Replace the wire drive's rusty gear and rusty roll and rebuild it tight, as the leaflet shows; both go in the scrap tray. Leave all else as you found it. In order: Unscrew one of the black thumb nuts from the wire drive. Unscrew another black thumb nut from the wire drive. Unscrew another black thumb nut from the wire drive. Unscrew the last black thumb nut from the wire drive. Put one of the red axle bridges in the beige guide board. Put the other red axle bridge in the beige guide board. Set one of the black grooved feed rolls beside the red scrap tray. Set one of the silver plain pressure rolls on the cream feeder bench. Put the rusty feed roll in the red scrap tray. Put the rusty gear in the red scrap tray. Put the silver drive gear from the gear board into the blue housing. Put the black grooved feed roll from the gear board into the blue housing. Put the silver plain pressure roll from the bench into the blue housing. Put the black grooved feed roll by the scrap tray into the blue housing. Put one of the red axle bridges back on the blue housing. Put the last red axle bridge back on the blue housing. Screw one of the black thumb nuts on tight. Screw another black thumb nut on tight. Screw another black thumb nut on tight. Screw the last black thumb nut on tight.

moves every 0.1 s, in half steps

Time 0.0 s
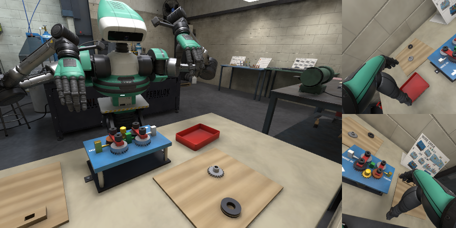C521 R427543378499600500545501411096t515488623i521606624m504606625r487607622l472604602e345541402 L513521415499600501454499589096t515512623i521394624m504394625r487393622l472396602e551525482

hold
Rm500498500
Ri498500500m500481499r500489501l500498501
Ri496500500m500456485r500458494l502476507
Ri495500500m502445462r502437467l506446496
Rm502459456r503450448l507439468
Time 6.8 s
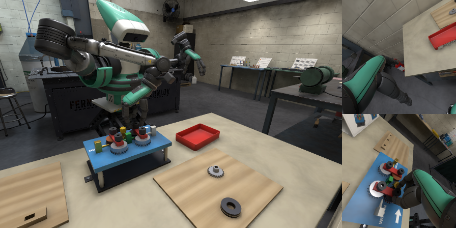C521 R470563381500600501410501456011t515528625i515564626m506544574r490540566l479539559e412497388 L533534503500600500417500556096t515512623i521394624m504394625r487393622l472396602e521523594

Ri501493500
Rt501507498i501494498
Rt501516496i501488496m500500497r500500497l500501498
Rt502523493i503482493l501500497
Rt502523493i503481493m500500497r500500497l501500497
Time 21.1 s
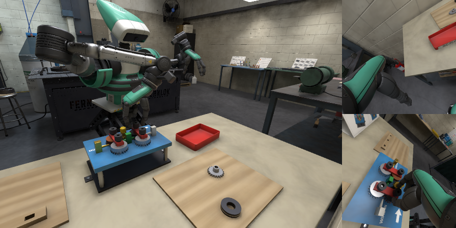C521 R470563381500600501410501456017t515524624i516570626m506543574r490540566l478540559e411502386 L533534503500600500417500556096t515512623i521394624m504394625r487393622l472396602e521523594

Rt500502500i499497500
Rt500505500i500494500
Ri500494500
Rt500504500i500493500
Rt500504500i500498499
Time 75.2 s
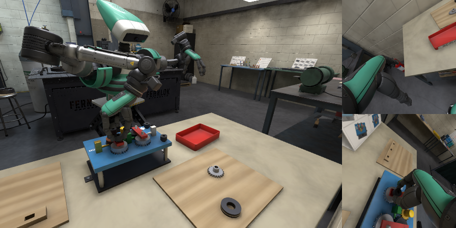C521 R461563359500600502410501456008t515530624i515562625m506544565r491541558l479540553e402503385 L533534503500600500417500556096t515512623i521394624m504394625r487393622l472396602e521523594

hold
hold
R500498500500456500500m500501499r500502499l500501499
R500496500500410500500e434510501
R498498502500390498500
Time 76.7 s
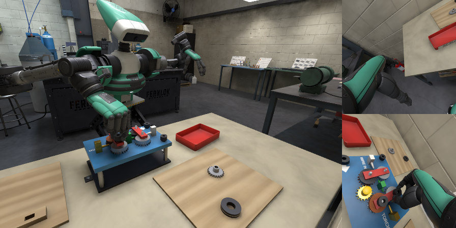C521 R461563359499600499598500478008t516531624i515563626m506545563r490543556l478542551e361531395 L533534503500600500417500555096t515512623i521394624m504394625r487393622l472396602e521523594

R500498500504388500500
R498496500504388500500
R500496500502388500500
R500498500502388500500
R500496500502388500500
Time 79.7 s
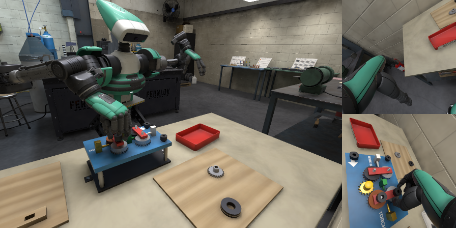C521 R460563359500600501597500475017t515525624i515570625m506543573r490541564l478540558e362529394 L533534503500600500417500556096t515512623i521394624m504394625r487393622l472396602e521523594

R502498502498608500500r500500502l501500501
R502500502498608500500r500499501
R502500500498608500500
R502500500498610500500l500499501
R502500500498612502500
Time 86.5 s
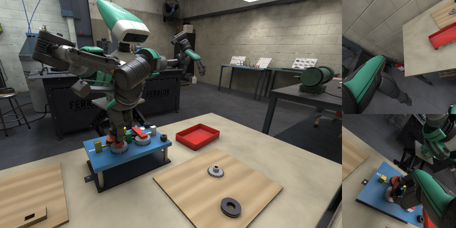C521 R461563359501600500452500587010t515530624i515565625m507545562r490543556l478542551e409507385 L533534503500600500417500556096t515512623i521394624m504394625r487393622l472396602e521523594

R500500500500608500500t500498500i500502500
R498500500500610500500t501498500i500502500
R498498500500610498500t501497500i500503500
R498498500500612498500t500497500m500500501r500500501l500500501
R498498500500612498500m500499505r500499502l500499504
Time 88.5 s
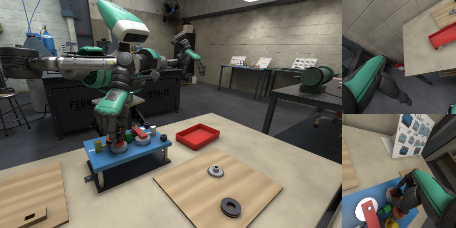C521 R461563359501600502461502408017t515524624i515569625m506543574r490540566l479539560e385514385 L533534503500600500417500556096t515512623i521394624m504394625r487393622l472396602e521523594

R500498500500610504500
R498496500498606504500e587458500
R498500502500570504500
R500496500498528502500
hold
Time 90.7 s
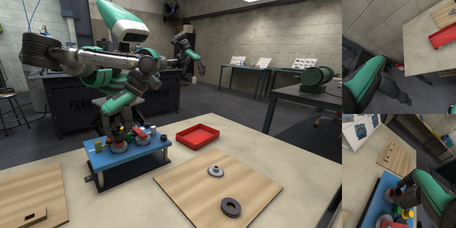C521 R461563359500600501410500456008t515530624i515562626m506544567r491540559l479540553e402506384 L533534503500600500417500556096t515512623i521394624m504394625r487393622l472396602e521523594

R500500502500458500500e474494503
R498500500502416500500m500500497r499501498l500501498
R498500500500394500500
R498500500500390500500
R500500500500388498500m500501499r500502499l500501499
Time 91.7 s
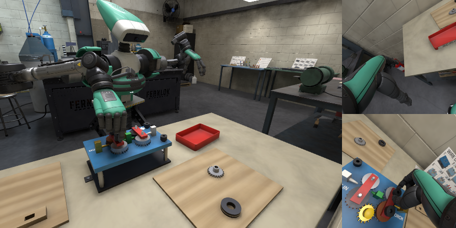C521 R461563359498600500567501426009t517530624i515562626m507545563r490543556l478542551e364528393 L533534503500600500417500556096t515512623i521394624m504394625r487393622l472396602e521523594

R496500500502390498500
R496500500502392498500t499519494i504479492
R498500498502390498500
R498500498502388500500
R498500498502388500500
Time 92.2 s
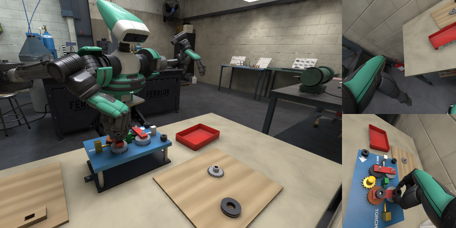C521 R461563359499600499600501507008t516530624i516563626m507545563r490543556l478542551e365527393 L533534503500600500417500555096t515512623i521394624m504394625r487393622l472396602e521523594

R498500498502388500500
R498498498502388500500
R498498498502388500500
R500500500502388500500e608456474
R500500500502388502500
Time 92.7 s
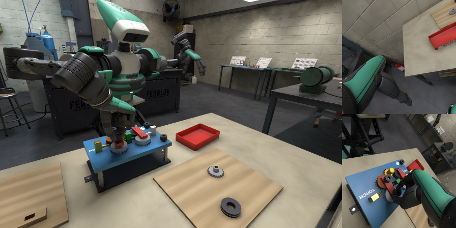C521 R461562359502600500536500593008t516531624i516563626m507545563r490543556l478542551e387515384 L533534503500600500417500556096t515512623i521394624m504394625r487393622l472396602e521523594

R500500500500386502500
R500500500500386502500e596482497
R500500500500390502500e581468507
R500500500500396502500e570450514
R500500500498424504500e548452517
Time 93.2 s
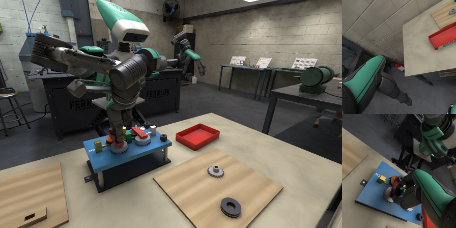C521 R461562359502600501443500582008t516530624i516563626m507545563r490543556l478542551e409507384 L533534503500600500417500556096t515512623i521394624m504394625r487393622l472396602e521523594

R500498500498464504500
hold
R500500498
Rt500517494i502480492
R500500500500504500500t500508498i501490497
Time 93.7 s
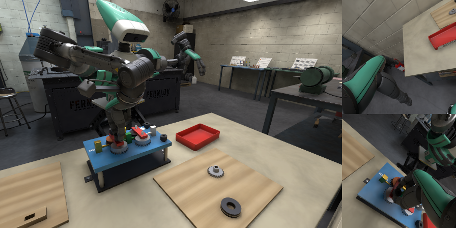C521 R461562359501600501436500577009t515530624i515562626m507545563r490543556l478542551e412504386 L533534503500600500417500556096t515512623i521394624m504394625r487393622l472396602e521523594

R500500500500512500500t501500500i501500500
R502500500500540498500t501499500i501501500e481518492
R502500500500578498500i500501500e458534487
R498500500500602500500t500498500i500501500
R498500498500610500500t500497500i500502500
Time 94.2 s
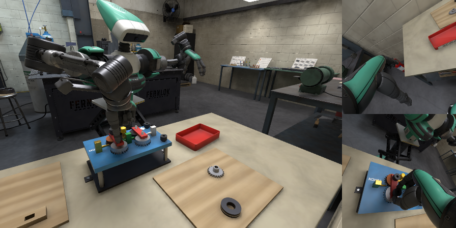C521 R461563359501600500491500600013t516528624i516566626m507545563r490543556l478542551e404509384 L533534503500600500417500556096t515512623i521394624m504394625r487393622l472396602e521523594

R498498500502610498500t500495500i500506499m500499505r500498503l500499501
R498498500502610498500t500497500i499505499m500499506r500498506l501498505
R498498500500612500500i499503499m500500507r500498506l500498504
R498498502500612500500i499500500m500500506r500500503l501499506
R500498502500610498500i500499500m500500505r500500502
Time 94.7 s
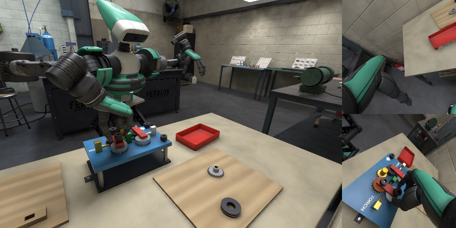C521 R460563359499600500580500560018t515524624i515571625m507544572r490540562l479539557e378518386 L533534503500600500417500556096t515512623i521394624m504394625r487393622l472396602e521523594

R500498502500610498500m500500502r500500502l501500504
R500498502500612498500i500499500m500500502r500499503l500500502
R500500502498612498500r500500502
R500500502498610498500r500500502e461536529
R500500502498610498500
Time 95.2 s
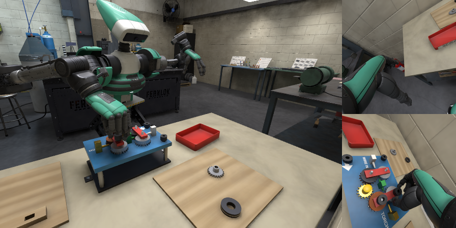C521 R460563359500600501593501464018t515524624i515570625m507543574r490540565l479539559e361530395 L533534503500600500417500556096t515512623i521394624m504394625r487393622l472396602e521523594

R502498502498610500500
R502500500498612502500
R502498500498612500500
R502498500498612500500
R502500502498610502500
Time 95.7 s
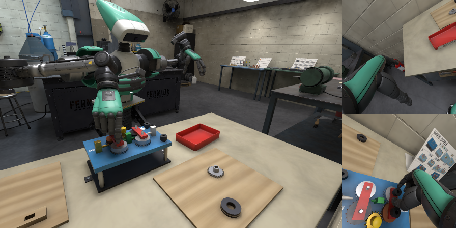C521 R460563359501600502517502402018t515524624i515570625m507543574r490540566l479539559e368524390 L533534503500600500417500556096t515512623i521394624m504394625r487393622l472396602e521523594

R502500500498610504500e597438465
R502498500500612504500e602436472
R500496500498612502500e603440482
R500500500498612504500
R500498500500610504500e592460498
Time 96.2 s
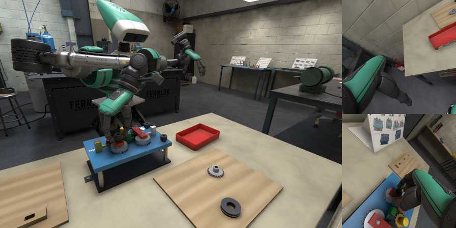C521 R461563359501600501432502427018t515524624i515570625m507543574r490540566l479539559e393510384 L533534503500600500417500555096t515512623i521394624m504394625r487393622l472396602e521523594

R500498502500582504500e565462505
R500494500500538502500
R498496500500510500500
hold
R498500500
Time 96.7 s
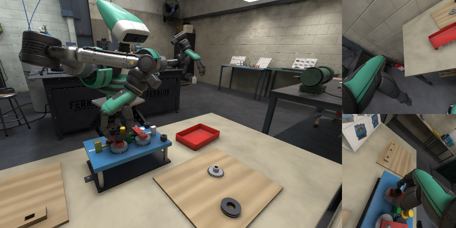C521 R461562359501600501410501457018t515524624i515570625m507543574r490540566l479539559e402505385 L533534503500600500417500556096t515512623i521394624m504394625r487393622l472396602e521523594

hold
Rt500505500i500496500
hold
Ri500496500
Rt500504500i500496500
Rt499499500i500496500
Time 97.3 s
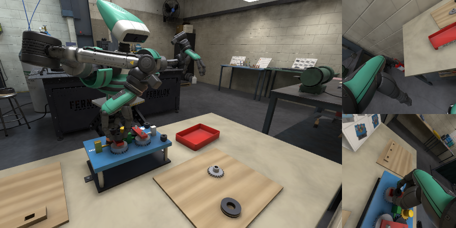C521 R461562359501600501410501456011t516529625i515565625m507543574r490540566l479539559e402505385 L533534503500600500417500556096t515512623i521394624m504394625r487393622l472396602e521523594

Ri500495500
Rt500506499i501495499
Rt501514496i502488496m500500497r500500497l500500498
Rt502521494i503482493
Ri503482493m500500497r500500497l501500497
Rt501520494i503481493m500500497r500500497
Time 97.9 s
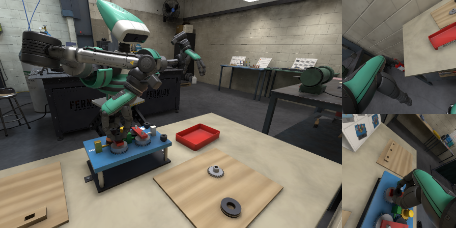C521 R461563359500600501410501456008t516530624i516563625m507544571r490540563l479539557e402505385 L533534503500600500417500556096t515512623i521394624m504394625r487393622l472396602e521523594

R498500502500472500500t501517495i502484495m500500497r500500497l501501498
R498500500500426502500t500511497i500490497m500500497r500500497l500500498
R498498500500398502500t500509498i501491498m500500497r500500497l500500498e422520503
R496498500500388500500t500512497i502489497m500500497l500500498
R498500502500386498500t500514496i502487496m500500497r500501498l500501498
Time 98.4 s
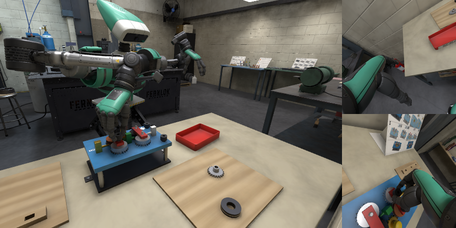C521 R461562359499600502465501406009t516529625i516563625m507544566r491540559l479540553e387510385 L534534503500600500417500556096t515512623i521394624m504394625r487393622l472396602e521523594

R498500500500388500500t500517495i502485495m500500497l500501498
R498498500500388500500t500518494i503483494m500501498r499501498
R498498500500388498500t499520493i503481493m500501498r499501499l500501499
R496498500500386498500l500501499
R496498500500386498500r500502499
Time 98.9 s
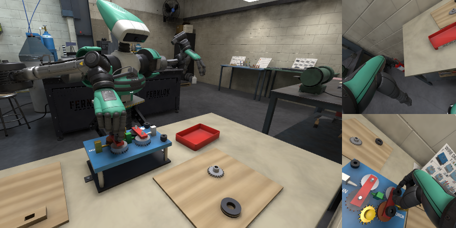C521 R461562359498600501562502422008t517531624i515564625m507545563r490541557l478542551e365527392 L533534503500600500417500555096t515512623i521394624m504394625r487393622l472396602e521523594

R498498498500388498500
R498498498500388498500e491518509
R498496498500386498500
R498496496502386498500
R498498498502388498500
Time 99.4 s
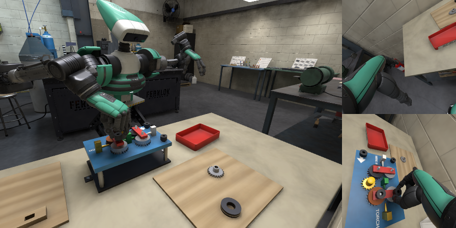C521 R460562359499600499600501503008t517531624i515564625m507545563r490543556l478542551e364528393 L533534503500600500417500556096t515512623i521394624m504394625r487393622l472396602e521523594

R500496498502388498500
R500496498502388498500t499517494
R500496498502386500500
R502496498502386500500
R502496500502386500500
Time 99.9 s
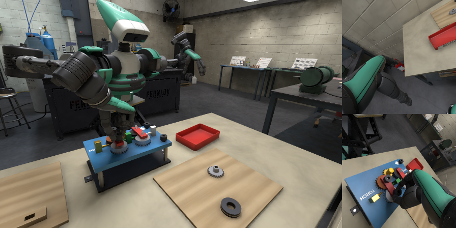C521 R460562359501600500540500592008t516531624i515564625m507545563r490543556l478542551e386514385 L533534503500600500417500556096t515512623i521394624m504394625r487393622l472396602e521523594

R502496500500388500500
R502496500500388500500
R502496502500390502500e585476505
R502496502500392502500t499517494i504479492e574448516
R500490502500414502500e555436522
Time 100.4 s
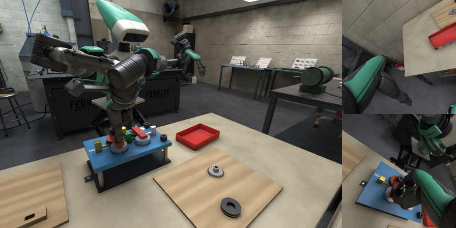C521 R461562359502600501445500583008t515531624i516563625m507545563r490543556l478542551e409507384 L533534503500600500417500556096t515512623i521394624m504394625r487393622l472396602e521523594

R500480502500456502500e532454517
R500472500e513470513
R498472498t502516495i502484494e510470513
R500478500t502510498i500490497e507480509
Rt503508499i500492498e504492504
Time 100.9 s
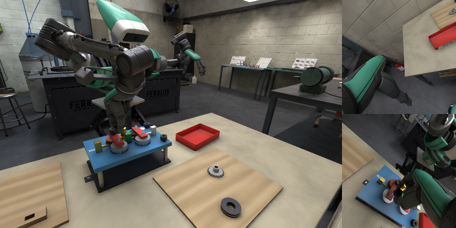C521 R461556359501600502436500577009t513530624i516563625m507545563r490543556l478542551e413498388 L533534503500600500417500555096t515512623i521394624m504394625r487393622l472396602e521523594

Rt503508498
hold
R498500500
R498500496500518500500
R493500489498556500500e470530485
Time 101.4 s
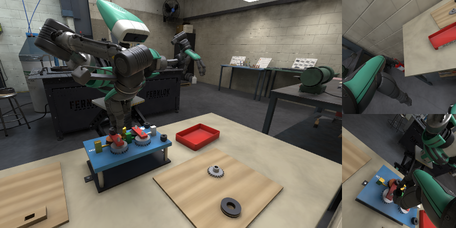C521 R461556358501600501444500583010t515530624i515564625m507545563r490543556l478542551e413498388 L533534503500600500417500556096t515512623i521394624m504394625r487393622l472396602e521523594

R490500481500586500500e449554478
R485500477500598500500t501510498i501490498e433558479
R483500478500600500500t501512497i502488497e424548486
R486496479500602498500t501514496i502486495
R486498481500602498500t502516495i503484494
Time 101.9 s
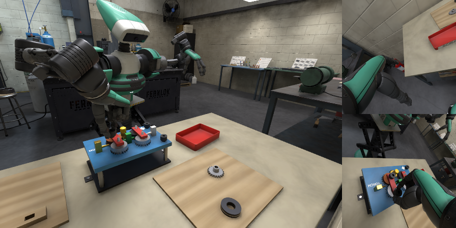C521 R457556353501600500531500595009t514530624i515563625m507545563r490543556l478542551e396510384 L533534503500600500417500556096t515512623i521394624m504394625r487393622l472396602e521523594

R488498481500600498500t502518495i503483494
R488498479500600498500t502520494i503482494
R488500479500600498500
R488502481500602498500
R488506481500602498500t503519494i503481493
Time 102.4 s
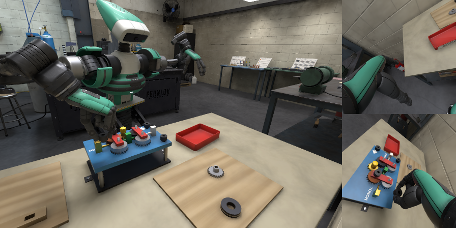C521 R454557347500600501595500532008t514531624i516563625m507545563r490543556l478542551e373521389 L533534503500600500417500556096t515512623i521394624m504394625r487393622l472396602e521523594

R490510481498590498500
R490520483498566498500
R492536487498538500500
R495556491500516500500t503516495i502484495
R498562496t502510497i501489497e493516509
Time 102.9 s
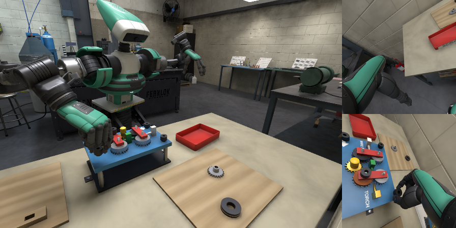C521 R452565343500600500600500490008t515531624i516563625m507545563r490543556l478542551e363528394 L533534503500600500417500556096t515512623i521394624m504394625r487393622l472396602e521523594

R500550500t502508498i501492498e496516504
R500528500t501509497i501490497e496508502
R500512500498500500500t501508498i501491498
hold
Rt501511497i501490497
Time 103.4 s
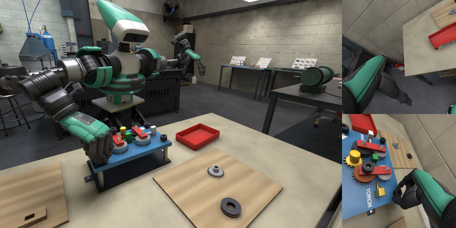C521 R452572343500600499599499490009t516530624i515563625m507545563r490543556l478542551e362530394 L533534503500600500417500556096t515512623i521394624m504394625r487393622l472396602e521523594

Rt501513496i502488496
R498502500t501507498i501493498
Rt500501500i500499500
R500500500t500499500i500501500
R500498500t500498500i500502500
Rt500498500i500502500
R500496500t500497500i500502500
R500492500t500496500i500504500m500500501
R500484500500504500500t500497500m500499505r500498504l500500503
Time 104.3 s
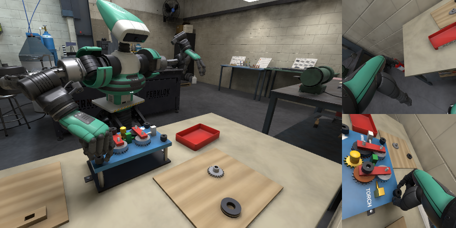C521 R451571343500600500599500490017t515525624i515568625m507545563r490543556l478542551e362530394 L533534503500600500417500556096t515512623i521394624m504394625r487393622l472396602e521523594

R500474500500524500500i500502500m500499506r500499504l500499504
R500462502500560500500m499500506r500498507l501497504
R498456504500588500500m499500506l501498504
R499454510500600500500m500500505r500499505l500500503
R502460520500602500500r500500502l500500503
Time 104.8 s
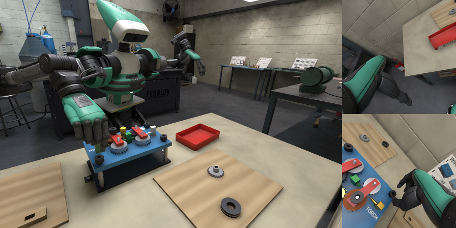C521 R451561345500600500572500431017t515524624i515570625m506543573r490540565l478540558e359531397 L533534503500600500417500556096t515512623i521394624m504394625r487393622l472396602e521523594

R504470532500602502500m500500502r500500502
R504482540500602502500
R505492546500602502500
R505498548500602502500
R503500548500602502500l500500501e580440463 Le502500500
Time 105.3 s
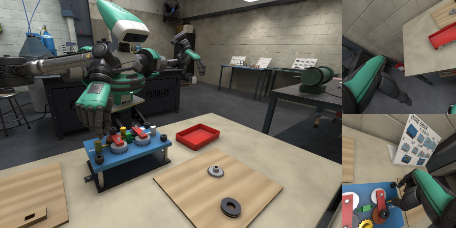C521 R452557356501600501487501401017t515524624i515570625m506543574r490540566l478539559e369523390 L533534503500600500417500555096t515512623i521394624m504394625r487393622l472396602e521523594

R503500546500596504500e583440471
R502498538500584504500e574444480 Le498496502
R504504536502572504500e563438491
R502498534502572502500e561418503
R498498536502578502500e562416511
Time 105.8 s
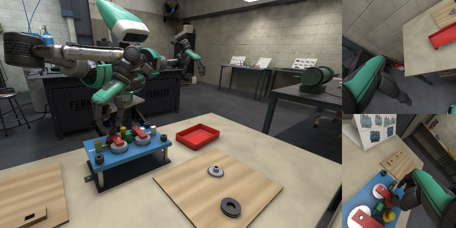C521 R453557366501600501423501436017t515524624i515570625m506543574r490540566l478539560e387506386 L533534503500600500417500555096t515512623i521394624m504394625r487393622l472396602e521523594

R499496530502568502500e553442510
R500498516502538502500e529470507
Re510490503
R498500500
hold
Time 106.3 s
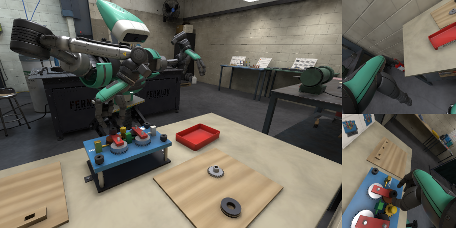C521 R454557369501600502410501456017t515524624i515570625m506543574r490540566l478539560e394498388 L533534503500600500417500556096t515512623i521394624m504394625r487393622l472396602e521523594

hold
R500516502
R500530502
R498530500
R500520500
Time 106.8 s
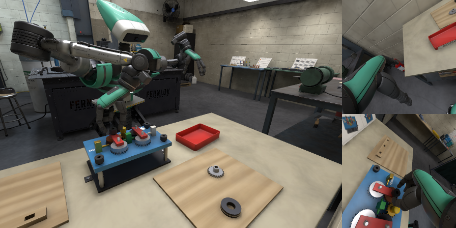C521 R453562369500600502410501456017t515524624i515570625m506543574r490540566l478539560e394500387 L533534503500600500417500556096t515512623i521394624m504394625r487393622l472396602e521523594

R500512500
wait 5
R498498500
hold
hold
R500498500
hold
Rt500502500i500497500
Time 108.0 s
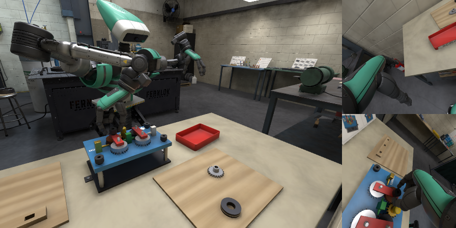C521 R453563369500600502410501456017t515524624i515570625m506543574r490540566l478539560e394500387 L533534503500600500417500556096t515512623i521394624m504394625r487393622l472396602e521523594

Rt500504500i500495500
Rt500504500i500495500
Rt500504500i500495500
Rt500501500i500495500
Rt499499500i500494500
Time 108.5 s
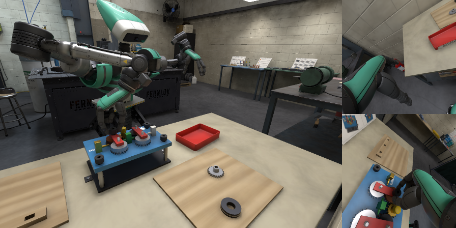C521 R453563369500600502410501456011t515527624i515564626m506543574r490540566l478539560e394500387 L533534503500600500417500556096t515512623i521394624m504394625r487393622l472396602e521523594

Rt500504499i501495499
Rt501513497i502489496m500500498r500500498l501500498
Rt502520494i503482493m500500497r500500497
Rt502521494i503482493m500500497l501500497
Ri503481493m500500497r500500497
Rm500500497r500500497l501500497
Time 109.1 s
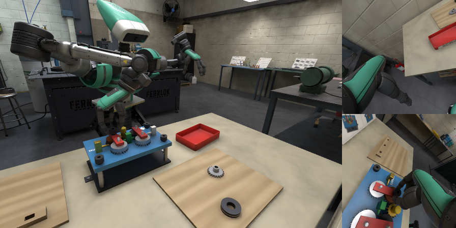C521 R453563369500600502410501456008t516529624i516562625m506544571r490540563l479539557e394500387 L533534503500600500417500556096t515512623i521394624m504394625r487393622l472396602e521523594

Rm500500497r500500497
Rm500500497r500500497l500500498
Rm500500497r500500497l500500498
R500500500500492500500
R500500500500454500500m500500497r500501498l500501498
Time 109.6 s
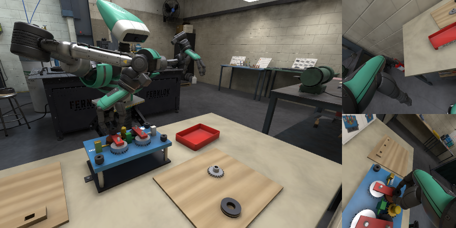C521 R453563369500600502411501454009t516529624i515562625m506544566r490540558l479539553e394500387 L533534503500600500417500556096t515512623i521394624m504394625r487393622l472396602e521523594

R500500500500412500500e439546497
R500500502500392500500e417580497
R500500502498388498500m500501498r499501499l500501499
R500500502498388498500
R500500502500388498500
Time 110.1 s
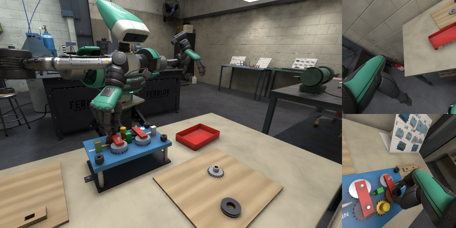C521 R453563369499600501483501401009t516530624i515562625m507545563r490541557l478541552e373519388 L533534503500600500417500556096t515512623i521394624m504394625r487393622l472396602e521523594

R500500502500388500500t501519494r500502499l500501499e409594548
R500500502500386500500
R498500502500386498500
R498500502500388496500
R498500502500388498500e481530524
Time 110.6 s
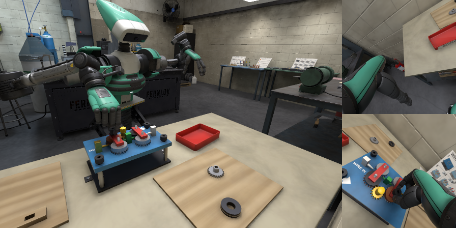C521 R453563369499600501569501428008t515531624i515563626m507545563r490543556l478542551e355537401 L533534503500600500417500556096t515512623i521394624m504394625r487393622l472396602e521523594

R498500502502388498500
R500500500502386498500e513494487
R498500500502386498500
R498500500502388500500i504479492
R500500500502388500500
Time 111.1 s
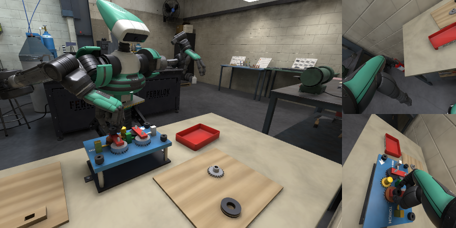C521 R453563369500600499598500522008t515531624i515563626m507545563r490543556l478542551e360533396 L533534503500600500417500556096t515512623i521394624m504394625r487393622l472396602e521523594

R498500500502388500500
R498500500502388500500
R500500500502388500500
R500500500500388500500
R500500500500388500500
